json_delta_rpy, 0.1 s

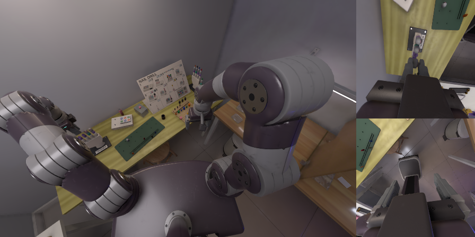R 316 -149 1115, 0 0 -100, 0 -100 0, 94. L 420 508 1029, 0 0 -100, -86 -51 0, 17. Base. Camera 11 -8 1676, 54 -8 -84, -14 -99 0

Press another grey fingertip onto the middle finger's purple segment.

{"left": {"grip": 0.00}}
